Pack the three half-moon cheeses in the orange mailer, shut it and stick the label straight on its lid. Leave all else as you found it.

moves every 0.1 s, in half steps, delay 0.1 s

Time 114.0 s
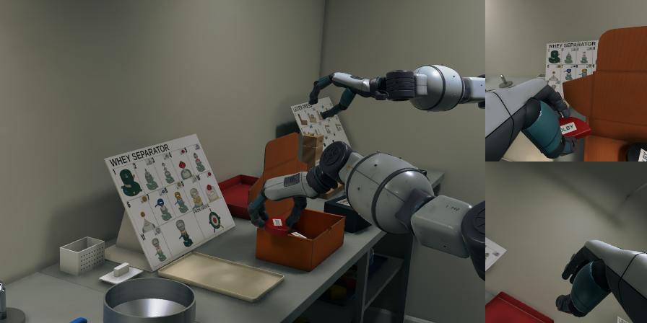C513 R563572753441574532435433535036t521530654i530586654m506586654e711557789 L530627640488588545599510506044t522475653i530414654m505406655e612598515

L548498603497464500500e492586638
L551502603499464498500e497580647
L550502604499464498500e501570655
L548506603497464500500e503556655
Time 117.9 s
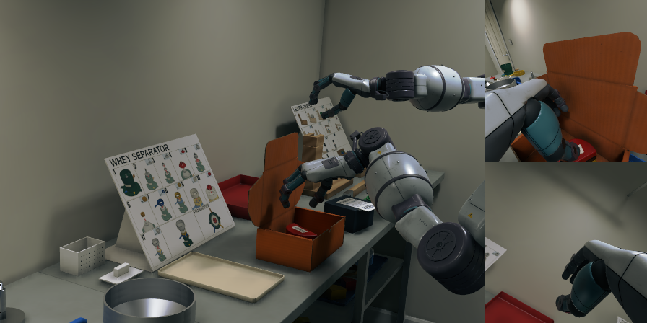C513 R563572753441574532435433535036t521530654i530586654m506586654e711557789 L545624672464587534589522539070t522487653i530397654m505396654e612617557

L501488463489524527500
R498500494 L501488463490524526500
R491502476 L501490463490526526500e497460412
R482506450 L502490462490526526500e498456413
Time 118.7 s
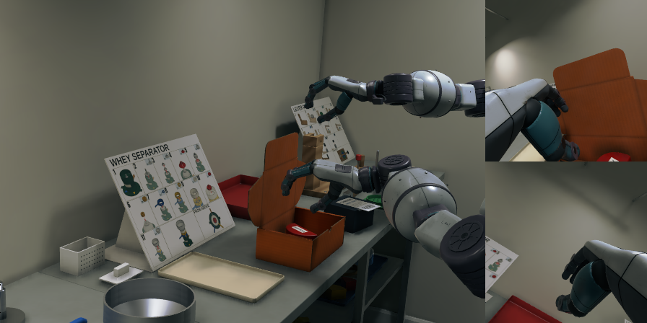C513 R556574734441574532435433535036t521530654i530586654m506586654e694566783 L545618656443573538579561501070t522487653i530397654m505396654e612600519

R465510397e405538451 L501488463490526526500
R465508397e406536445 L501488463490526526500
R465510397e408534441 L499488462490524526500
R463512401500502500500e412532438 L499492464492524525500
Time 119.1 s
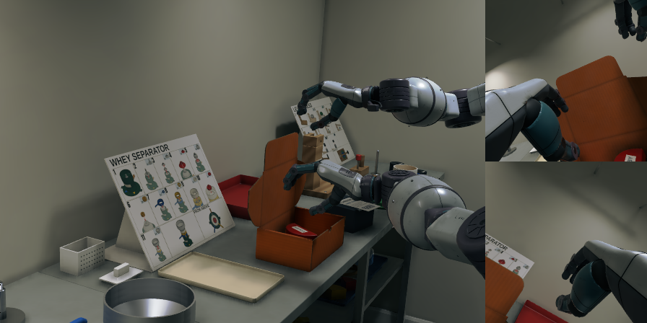C513 R549576712441574532435433535036t521530654i530586654m506586654e675574772 L545615648437565543565574483070t522487653i530397654m505396654e614590505

R460510411501502502500e421526438 L500498472492524525500
R461514418e428522440 L502510480492522522500
R460516427e436520444 L504520489492518519500
R464512434e444516448 L502522493494516518500
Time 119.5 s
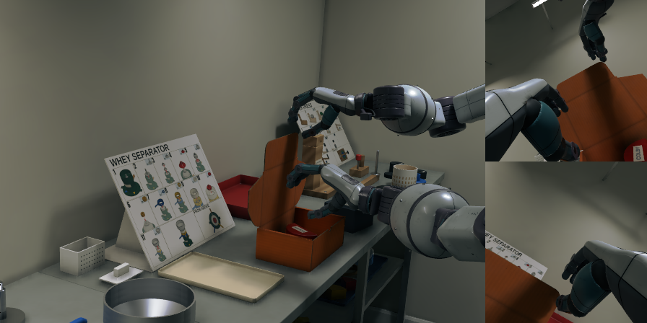C513 R541579695441574533435433536036t521530654i530586654m506586654e659578759 L546616644435557549549582470070t522487653i530397654m505396654e616583498

R470508447e457510457 L505524496494518518500
R481508464 L505526496494518518500
R490504482 L505524496494516518500
L505522496493514516500
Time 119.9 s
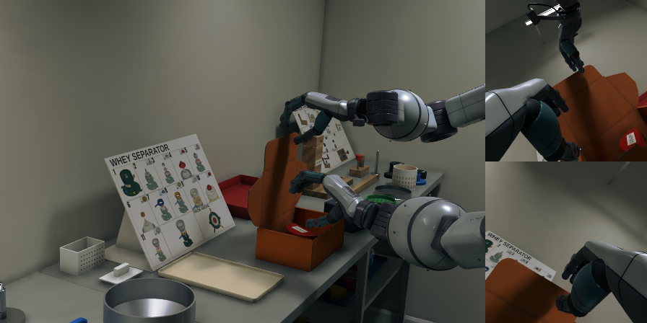C513 R537580687441574533435432536036t521530654i530586654m506586654e653580753 L546620643434552554536585462070t522487653i530397654m505396654e618583496

L505520496493512514500
L503514497496510511500
hold
hold
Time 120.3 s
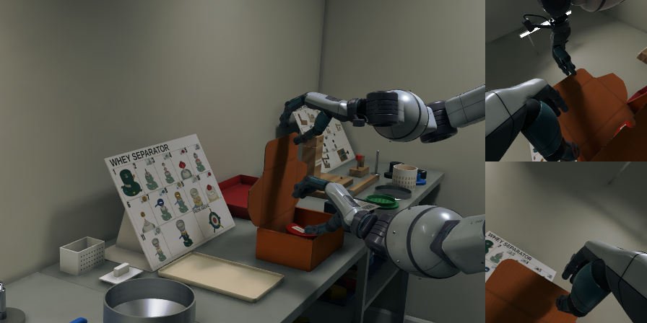C513 R537580687441574533436432536036t521530654i530586654m506586654e653580752 L547624643433547558524587456070t522487653i530397654m505396654e618582495

hold
hold
R499508498t500504499i500498500m500498500 L503512500
R498518494t500507499i500496500m500496500 L504522499
R495526491t500506500i500496500m500495500 L504526499
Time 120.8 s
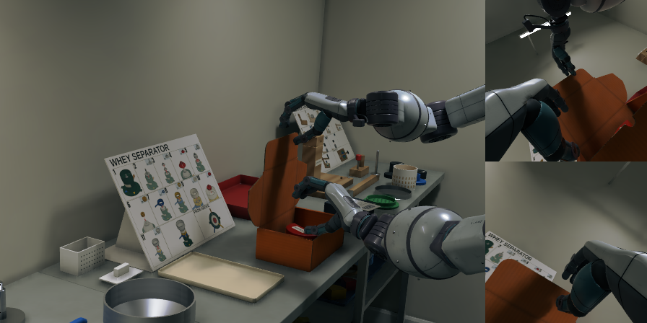C513 R537581687441574533436432536033t522532653i530585654m506586654e653581752 L548625643434548558524587456070t522487653i530397654m505396654e619583496

R495524491i500496500m500495500 L502518499
R495520494t500503500i500496500m500495500 L500512500
R496518495t500504500i500496500m500495500 Lt499504500
R497512497t500505500i500496500m500495500e497500500 Lt499507500
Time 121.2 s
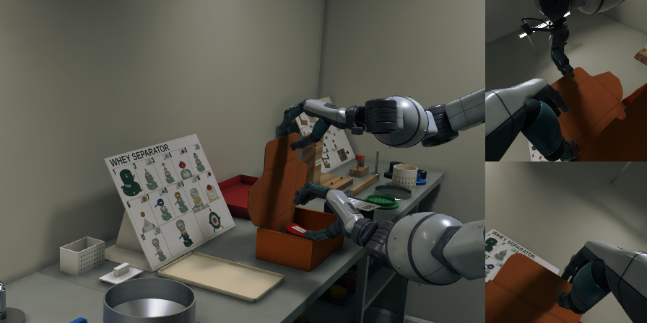C513 R536585685441574533436432536023t522537653i530580654m506580654e653583750 L548628643433547558524587456065t522482653i530397654m505396654e619584496

Ri500495500m500495500 Lt499508500
Rt500504500i500495500m500495500 Lt500509500
R502500499t500505500i500495500m500495500 Lt500510500
R512502493502500506500i500495500m500495500 Lt500511500
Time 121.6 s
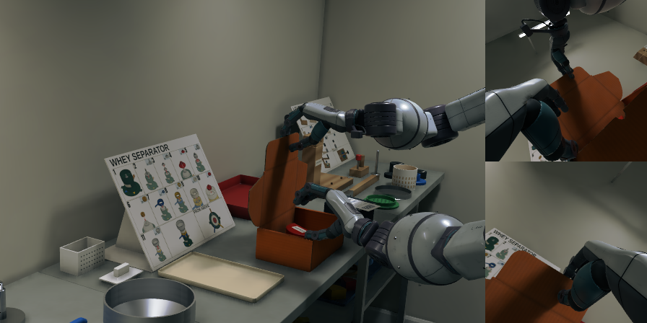C513 R536587685441574533436432536011t522542653i530574655m506573654e653583750 L548628643433548557524587456065t521482653i530397654m505396654e619584496

R526506484507500512500i500499500m500495500 Lt500512500
R541512477512500521500t500503499i500498499m500499499 Lt500512500
R547518475516500529500t501509497i500494498m500498498e522526498 Lt500513500
R542526476518500532500t501515495i500490497m500496498e522526498 Lt500514499
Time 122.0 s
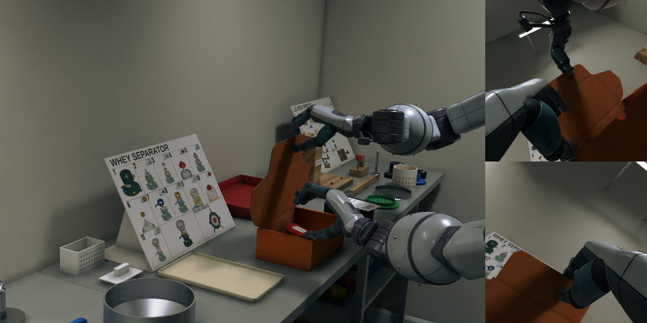C513 R542588681433565536443424532006t522545653i530572654m506571655e657588750 L548628643433548557524587456066t521483653i530397654m505396654e619584496

R533530480520500533500t501515495i500490497m500495498e519524495
R521534488520500533500i500490496m500494497e518526490 Lt500515499
R512540493520500533500e514524489 Lt500515500
R503548497518500532500i499490496e509524485 L499508498t499516500
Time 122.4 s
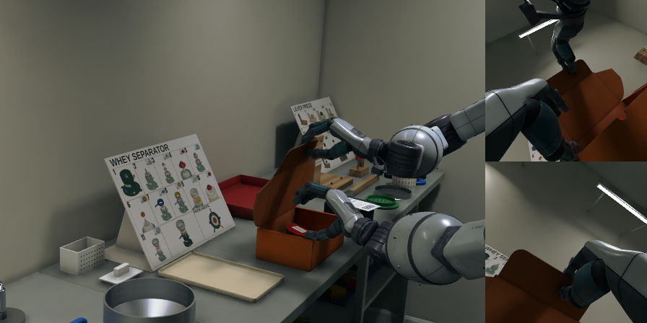C513 R548591678422546543460411522001t522549652i530571654m506570654e659591749 L548627643433547558524587456067t522484653i530397654m505396654e619584496

R494554502518500532500t501509497i499490497m501493497e504522483
R487560506518502532500e499522480 Lt500516499
R484558508519502529500e495520475 Lt500517499
R484548508513500523500e495516478
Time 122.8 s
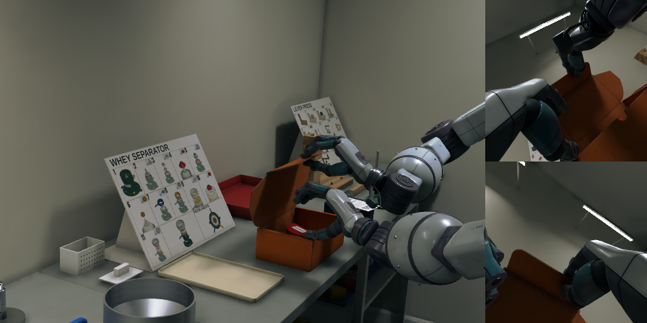C513 R548599678414521547482402511000t522551651i530570654m506570654e661595746 L548627643433547558524587457067t521485653i530397654m505396654e619584496

R485534507510500515500e494508484 Lt500518499
R489522506 Lt499518499
R494512502501500502500 Lt499518499
Lt499518499
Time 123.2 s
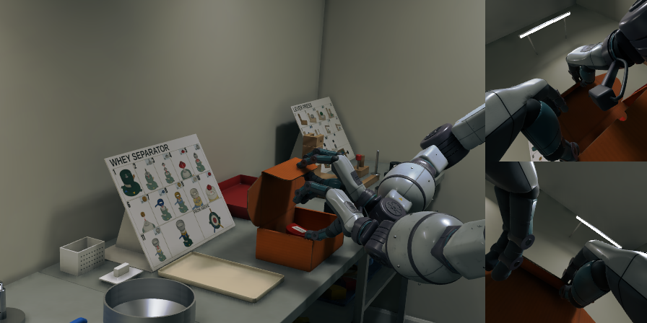C513 R546605679413507548494400503000t522549652i530569654m506569654e660598742 L548627643433547558524587457068t522486653i530397654m505396654e619584496

hold
R497502500500500500500 L497502500500500500500
hold
hold
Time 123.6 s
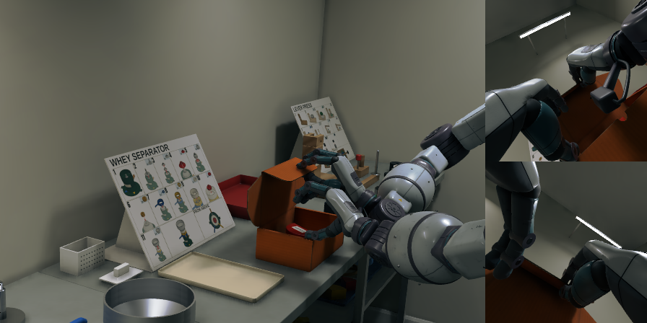C513 R546605679413506548495400503000t522549652i530569654m506569653e660598742 L548627643433547558524587457070t522487653i530397654m505396654e619584496

Lt499514498
Ri500493497m500495498 Lt499517497i500495500m501496500
Rt500504499i500497499m500498499 Lt499521497i500492500m501493500
Rt500499500i500501500m500501500 Lt499520497
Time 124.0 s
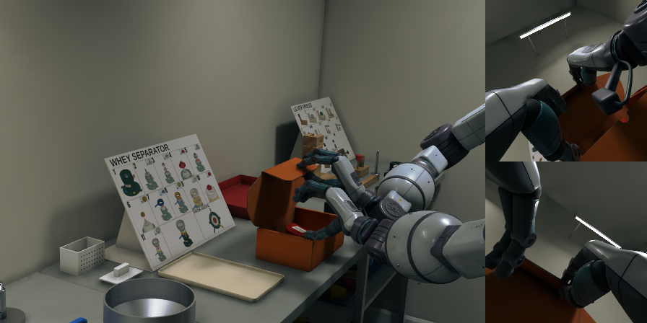C513 R546605679412506548495400503000t522549652i530569653m506569653e660598742 L548626643433547558524587457075t522490652i530395654m506394654e619584497

hold
Rt500499500i500501500m500501500 Lt499517497
Rt500499500 Lt499516497
Rt500498500i500501500m500501500 Lt500515497
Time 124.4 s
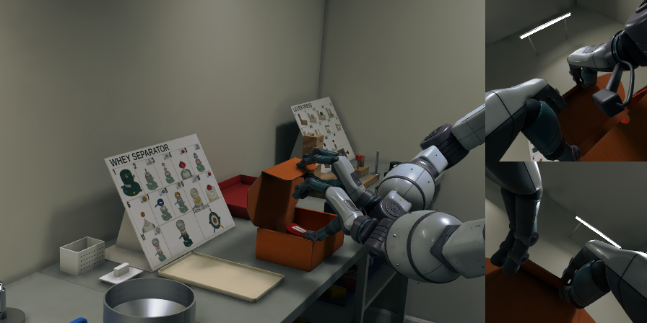C513 R546605679413506548495400503003t522548652i530571654m506572654e660598742 L548626643433547558524587457081t522491652i530390654m506389654e619584497

Rt500493500i500505500m500505500 Lt499517497
Rt500489501i500511500m500510500
Rt500487501i500515500m500512499 Lt499518498
Rt500486500i500518499m500515499 Lt499516498
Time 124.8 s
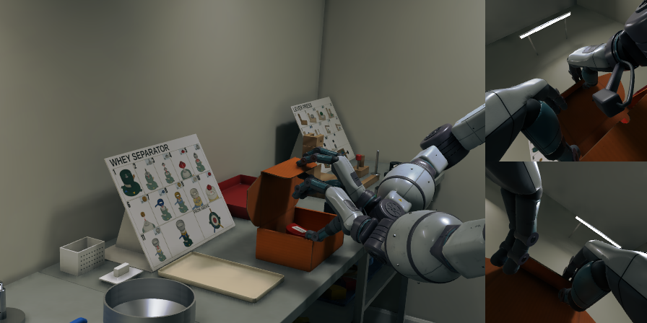C513 R546605679413506548495400503020t522540653i530580654m506580654e660598742 L548626643433547558524587457081t522491651i530390654m506389654e619584496

Rt500487500i500518499m500517499 Lt499518498
Rt500487500i500511500m500517499 Lt499516498
Rt500488500i500506501m500516499 Lt499518497
Rt500488500i500505501m500513499 Lt500516498
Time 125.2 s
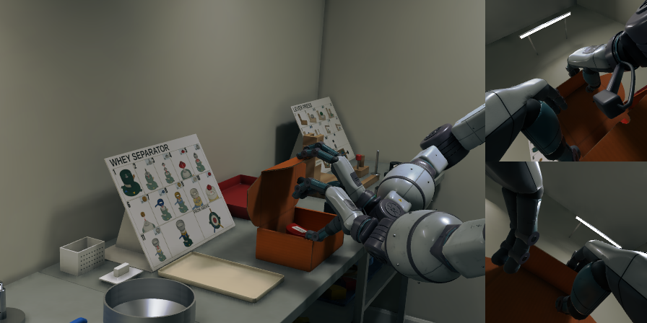C513 R546605679413506548495400503057t522523653i530600654m506602653e660598742 L548626643433547558524587457082t522492651i530390654m506389654e619584496

Rt500489500i500508501m500505501 Lt499518498
Rt500489500i500512500m500502502 Lt499516498
Rt500491500i500512500 Lt499518497
Ri500509499m500501501 Lt499516497
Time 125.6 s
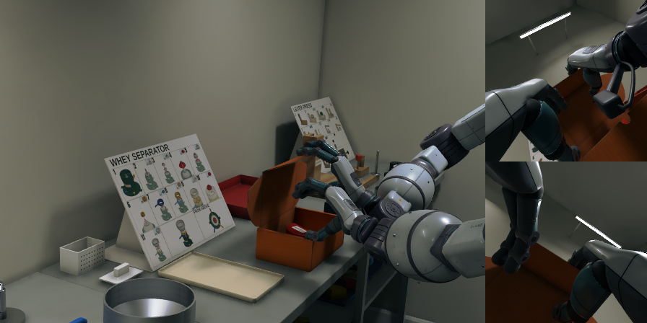C513 R546605679413506548495400503078t522511653i530609655m506610654e660598742 L548626644433547558524587457082t522492651i530390654m506389654e619584496

Ri500503500 Lt499518498
Ri500498500 Lt499516498
R503494497498500494500i500495500 Lt499518498
R510484497494500489500i500495500 Lt500516498
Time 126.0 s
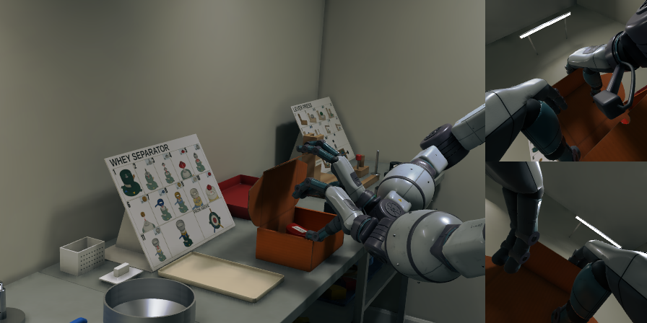C513 R546605679413507548494400503087t522506653i530616654m506611655e660598743 L548626644433547558524587457082t522492651i530390654m506389654e619584496

R520472499493500485500 Lt499518498
R528464503492500484500 Lt500516498
R541458515490500482500i500499500e527480542 L502500496t499518497
R554458531489500480500e540474555 L501484494499502498500t499516497
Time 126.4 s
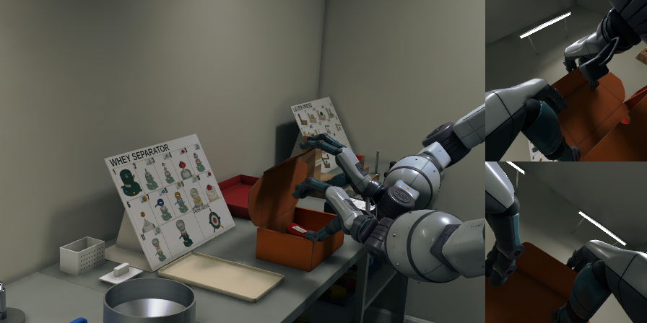C513 R549601679414517548485401508086t522505653i530612654m506611655e663596746 L548626643433547558524587457082t522492651i530390654m506389654e619584496

R555464551492496478500e554464572 L488464476t499516497
R549474566499492477500e566450583 L472450450t499510498
R532494577509486480500e572436588 L457446432t499499502
R512514581519480482500e573426585 L443452425498500504500t500489504
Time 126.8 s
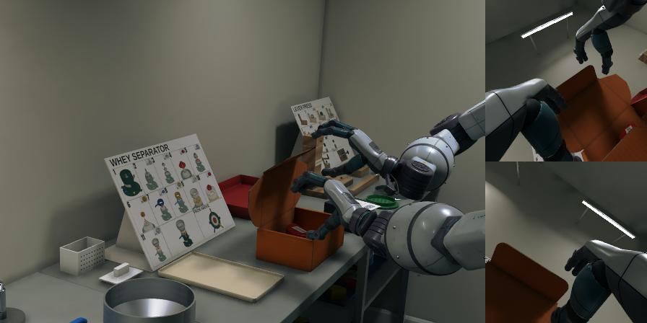C513 R561593690416534543468406511085t522505653i530611654m506611655e676586765 L544618637434548558524587456098t521508648i530390654m506389654e618573489

R496530583523478484500e571424576 L427462449495502509500t500488504
R492532584523476484500e569424568 L410464486491506515500t501489502
R492528582523476484500e565426560 L403464515487508519500t500495501
R494530580522476482500e563432552 L407470525487508519500
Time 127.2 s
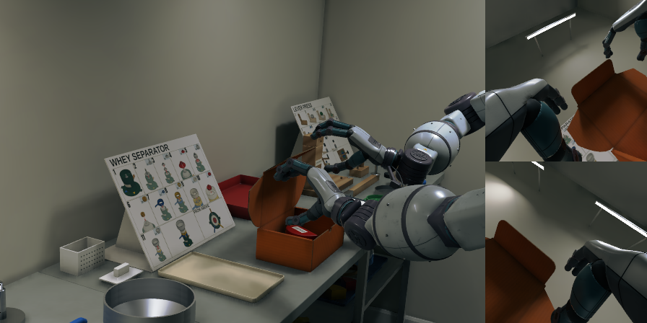C513 R561597705414536537458409493085t522505653i530611654m506611655e687574776 L531610628432545558518587453087t521497653i530390654m506389654e616567488

R495524566517480486500e549446537 L422474525488506517500
R497514547512486490500e535460523 L444478517493504514500
R499512524506492495500e517480512 L471492509495502507500
hold
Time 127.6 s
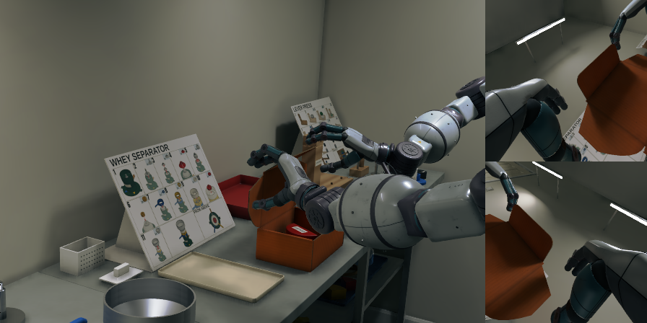C513 R560602719414540530452416474085t522505653i530611654m506611655e698562785 L514604634430542558504583445085t521495653i530389654m506389654e609568495

hold
R500500500 L500500500
hold
hold
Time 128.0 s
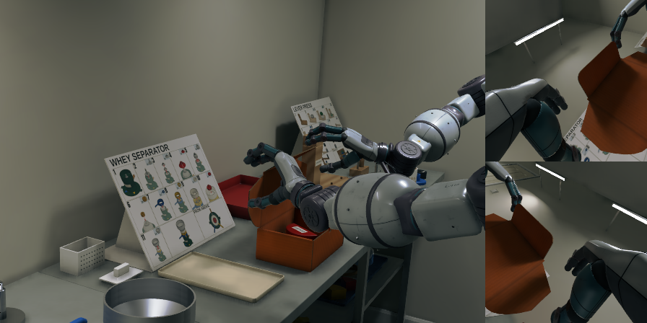C513 R560602719413540530452416474085t522505653i530611654m506611655e698562785 L513604633430542558504583445085t521495653i530389654m506389654e609568495

L501504502
R500504500
hold
hold
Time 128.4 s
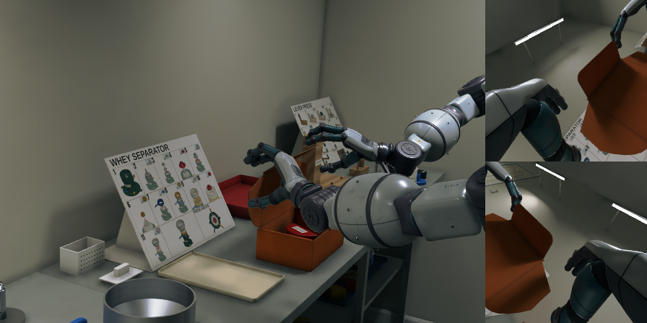C513 R560603719413540530452416474085t522505653i530611654m506611655e698562785 L513604634430542558504583445085t521495653i530389654m506389654e608569495

hold
R479502507500500497500 L485504513
R459504513 L469506525499498498500
R440508518 L455508537
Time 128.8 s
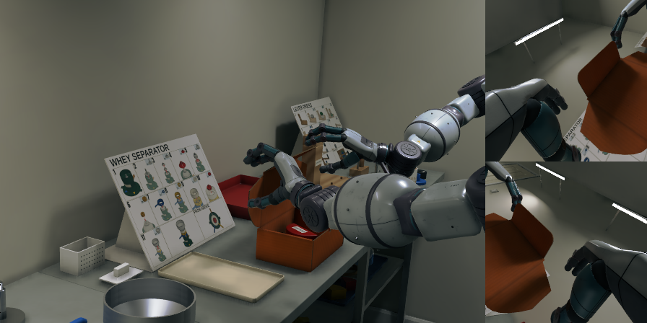C513 R557603720414541530451417474085t522505653i530611654m506611655e696562785 L512604635430542558504583445085t521495653i530389654m506389654e607571498

R436512519497502497500e459500487 L448508540499496498500
R437510521e457498489 L448508540499496498500
R443504516e461498488 L457506536497498497500
R461506496500500497500 L481506534
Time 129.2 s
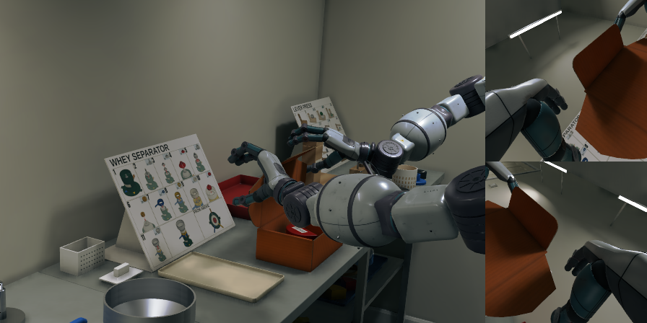C513 R544605724415542530450417475085t522505653i530611654m506611655e688562782 L501606643429543556506583444085t521495653i530389654m506389654e601576507

R477498475 L508498532
R502506465499502496500 L532506517499498498500
R522510464498504494500 L541510500496496495500
R530508465498506494500e497506497 L545510492495494494500
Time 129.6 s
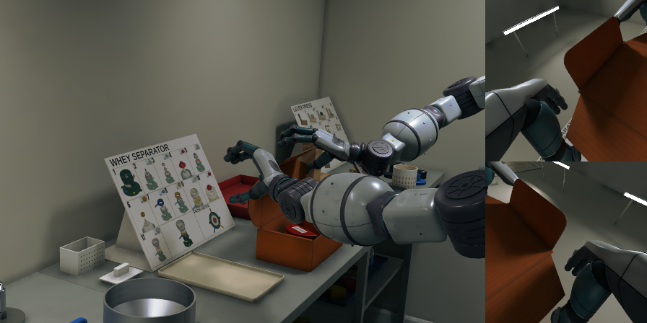C513 R541606720416545531448418476085t522505653i530611654m506611655e684564780 L503607648429545554508582443085t521495653i530389654m506389654e603581508

R530508467498506494500e496506498 L546510493495494494500
R523510468498504494500e492508494 L541512500498496494500
R516512466496504493500e488512492 L539512507498496494500t504499501
R512508464495506494500t505501501e483512488 L537510511498494494500t507498501
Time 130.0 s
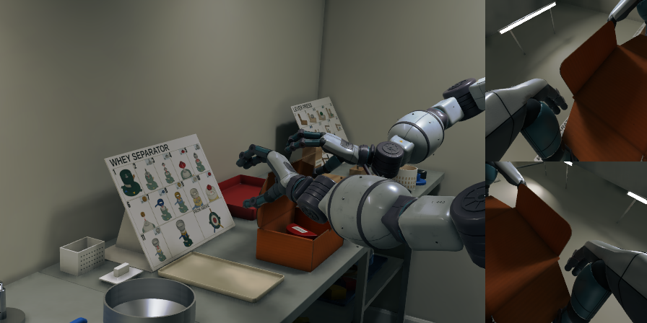C513 R547608713419549533443420478086t516504652i530611654m506611655e683565779 L512609646429549551513579441086t515496652i530389654m506389654e607581504

R509512461495506494500t508502501 L537514514496494493500t509497501
R505508462496504495500t509502501 L532510517498494494500t509497501
R498508463497504497500t509502501 L529510520498496494500t508497501
R495508463497504497500 L530510524499496496500
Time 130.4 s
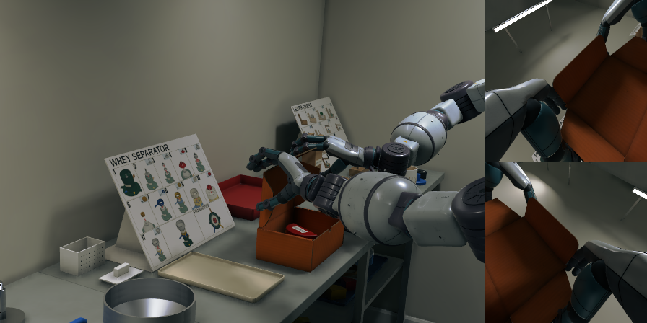C513 R549609706422553534439423482086t520504653i530611654m506611655e680568777 L519611649430554547518577439085t522495653i530389654m506389654e606579504

R495508463497504497500t506502501 L526506522499496496500
R493508467497504497500i500498501e472510482 L522506523499496496500
R490506469497504497500i501497501 L518504522497496497500t500499500
R489506470499504496500t499501500 L516504523497494497500
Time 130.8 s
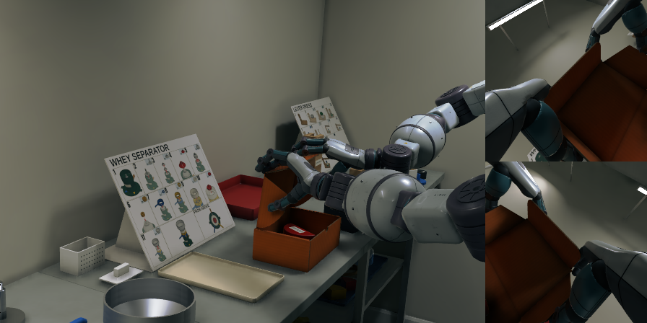C513 R549611700425556535437424485088t525504654i529614654m506611655e675570773 L524612653431557544522575438084t525494654i530389654m506389654e604578506

R491508471499504496500t497505500i501495500m500498500 L518506522497494497500t500498500
R504512473504502502500t497510500i501492500m500497499 L522510511501496504500t500498500e502512506
R517516476509502508500t499514500i501490500m500496499 L529514497505500512500
R527520476513500513500t500508501i501493501m500498500 L532520489506500516500
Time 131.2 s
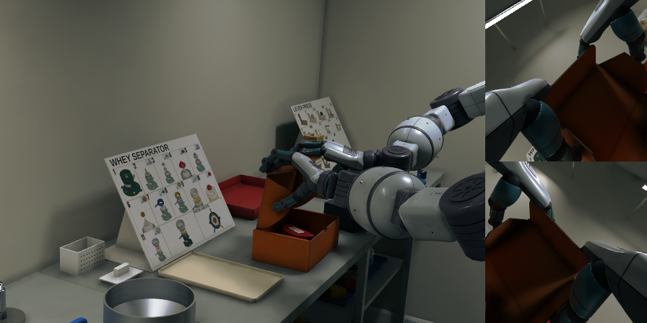C513 R548612695426556537436424486081t521508653i528611654m506609654e672574770 L528613655429556542523575438084t522494653i530389654m506389654e605581507

R527524476513498513500t500501500i501496501m500500501e500524487 L532520489506500516500
R522526482513498510500t500496500i502498501m500502501 L524522491503500516500
R517528486512498508500t500495500i502498500m500502500 L516524492500502513500
R515530490512496505500t501495500i502499500 L514528491499502511500t501499500
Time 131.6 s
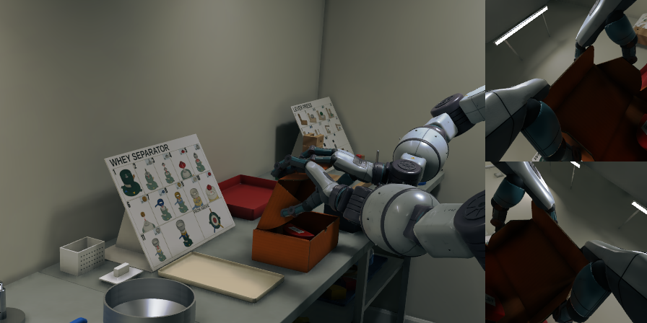C513 R553615691421546541443420480079t521511654i528611655m506609655e673578768 L534616653423546544514579441085t522494653i529388654m506389654e611586505

R515532490512496505500t501496500 L514530491499502511500i501502501
R515528493512498505500t500497500m500501500 L512528493500502513500i501503501
R518526493514498504500 L514524491497502513500t501500501
R519526495517494499500m500501500e503496503 L515524487491504515500
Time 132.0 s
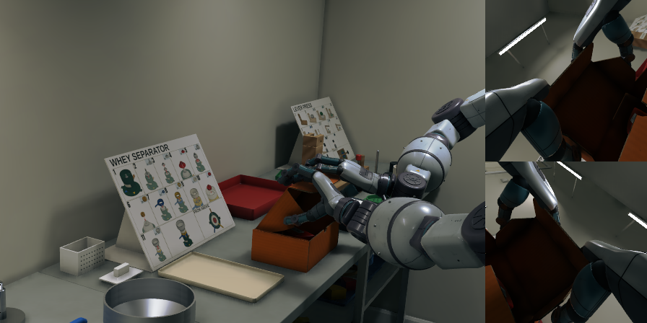C513 R557620689418539543447419473084t521506654i529612654m506610654e674582767 L537621651421540546506580441085t522494653i530388655m506389654e614588504

R523522497523492494500i501497501e503484510 L514522483483508517500i501503500
R523522499526492491500e506480513 L515522480478508518500t501500500i500501500
R524522498528492490500e506482513 L515520480477508516500t500496500i500502500m500502500
R519518498527490488500e501478514 L514516489477510516500t500491500i499504500m500504500
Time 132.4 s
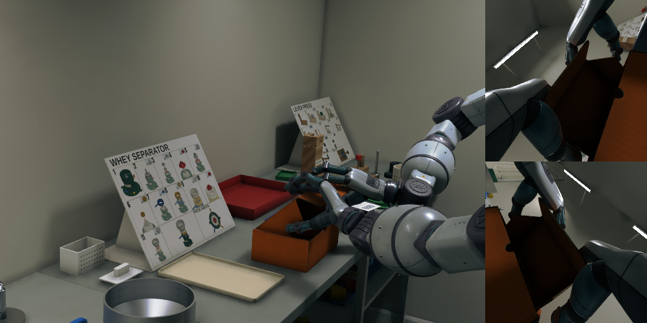C513 R561624689418535544446427458085t521506654i530611655m506610654e675578769 L540625648418536545494573431085t522495654i530390655m506389654e614584500

R512514495527490486500e497474515 L511512494476510515500t500489500i500506500
R508512494527490486500i500498500e496472514 L510510497475512513500t499503499i500498500m500498500
R508512494524490485500e495472512 L510510497475510513500t499507499i500495500
R506508495515492490500 L504506499484506508500t499509499i500494499
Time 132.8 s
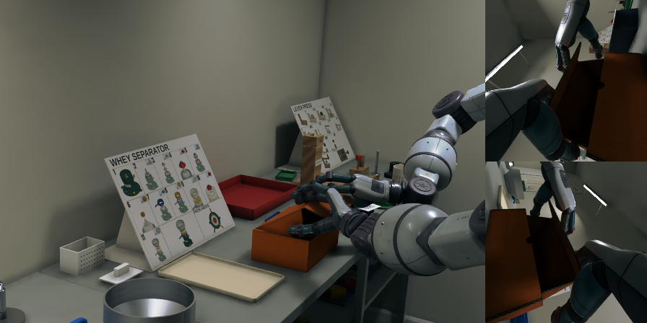C513 R564626688418534545444440443084t521506654i530610655m506611654e674575771 L543627646418535545483561422074t522488654i530394655m506392654e614581498

L503504500t500506499
L500500500499502498500t500504500i501500500
Ri501500500 Li500501500
Ri501501499 Lt500500501
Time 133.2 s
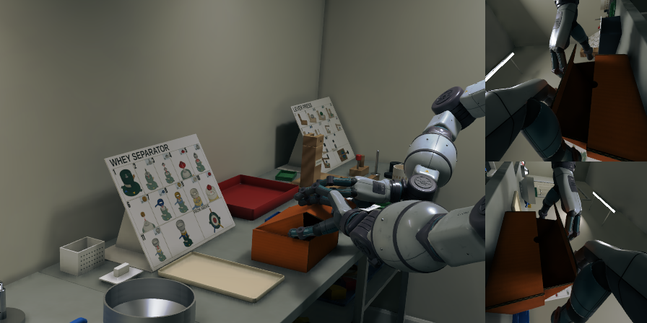C513 R565627687417534545444446438084t521506654i529609655m506611654e674572772 L543628646418535545478554419088t521498653i530388654m506389654e613579497

Li500501500
Lt501498500
Ri501501500 Lt501497500
L499500498
Lt500498500
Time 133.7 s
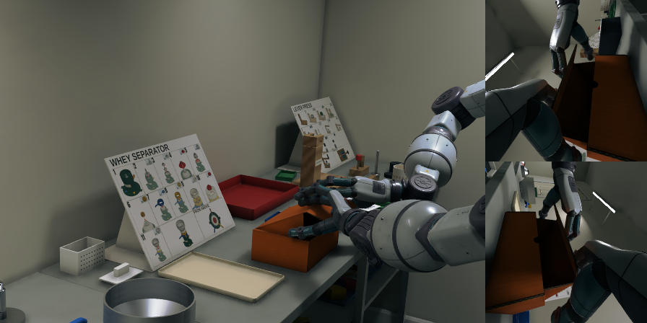C513 R565627687417534545444446438085t521506654i530611654m506611654e674572772 L543628646418535545478554419086t522496653i530390654m506389654e613579497

hold
hold
R496490501496502495500t500501500i500498501m500497500 L497488500499496493500t500497500i500505500m500504500
R491478505490504490500t500502500m500495500 L497474497500492484500t500495500i500507500m500505500
R485464507484508484500m500495500 L496458495501488476500t499500500m500505500
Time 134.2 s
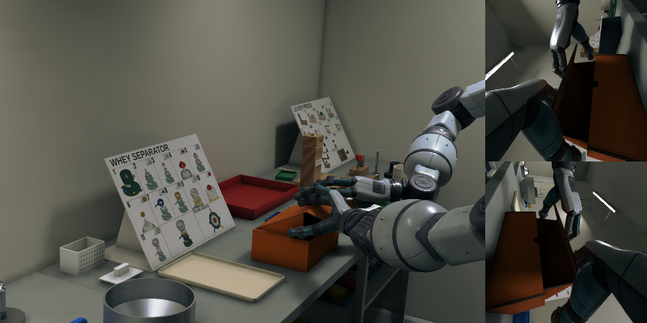C513 R564627687418536545443446439084t521506654i530610654m506610654e674572772 L543627646418537545480554418083t522494653i530391654m506390654e613579497

R484458508481508480500t500502500i500501500m500495500 L499452493501488470500t500499500i500501500m499500500
R482454510479508478500t500502500m500497500e490458513 L496444493502486465500t500494500i500503500m500501500
R483454511478508477500t500502500e489452515 L495444491501486463500t500499500i500501500m500501500
R483454511478508477500t500502500e489450515 L495444491501484463500t500497500m500503500
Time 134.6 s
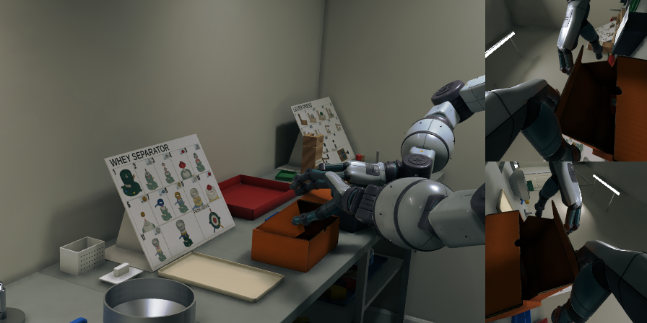C513 R561618689427554543431447450079t521508654i530610655m506604655e672563775 L542617644425554537501557418073t522489653i530397654m506394654e609568494

R483456511480506475500t500503500e490450513 L495444491501484463500t500497500i500502500m500501500
R480460511480504475500e490448513 L494444492502484462500t500491500i500505500m500502500
R480470511478504474500t500503500e490450510 L492444491502484462500t500499500i500499500
R476490512477504472500t500500499i500499500m500499500e491456508 L494446489501484463500
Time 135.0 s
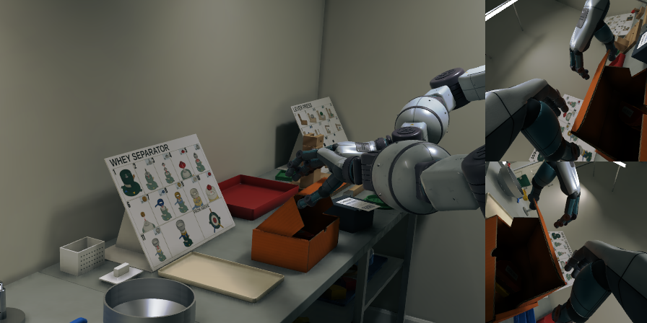C513 R558610691440571537421453461076t521511654i530611655m506603655e670553778 L541606641437572530525554420065t522484653i530400654m506396654e603555493

R472506513477502472500t500505500i499496500m500497500e489462506 L494444492501486463500
R470520514476498471500t500501500i500498500m499500500e491466505 L497454497501486463500
R471524516473498470500i500496500m500501500e491468505 L499464506502486462500
R468520518473496473500i500496500e493464504 L505476519502484462500
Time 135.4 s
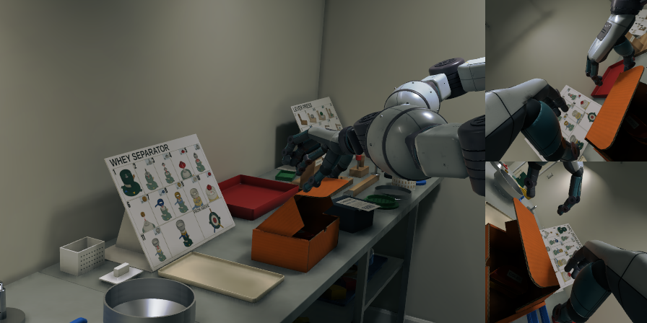C513 R554613693454585526413463467071t521514654i530608655m506602655e669548778 L541598640453584525544547423070t521487653i530397654m506397654e600548493

R473524517473494473500i500496500 L510492531501484463500
R473524517473492473500t500504500i500499500m500499500 L515506540501486463500
R471524516471492474500t500509500i500497500m500497500 L517514546502486465500
R471526516470492476500t500499500i500499500m500501500 L518520547502486465500
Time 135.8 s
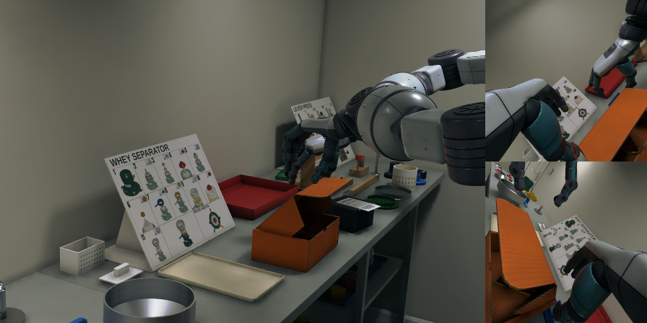C513 R548618696474596505408476469068t521515654i530604655m506603655e665538778 L544596646477595522564532430070t521487653i530397654m506397654e592548502

R474524516471492477500m500501500 L517520546502486465500
R480518514475492482500e463434484 L515516540501488470500e469508544
R485514510479494487500e461430481 L511512532501490476500
R488512510481496487500e462442479 L512510527501492479500
